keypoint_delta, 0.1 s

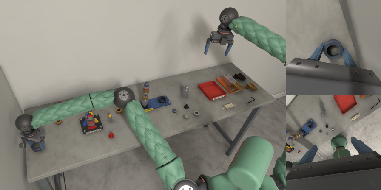R 457 621 1036, 0 100 0, 100 0 3, 110. L -526 1063 665, 0 100 0, -96 0 27, 59. Base. Camera 1078, 5 69 73, 100 -7 0

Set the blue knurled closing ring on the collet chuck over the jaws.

R500500500 L500496500509500497490500503 B500500500
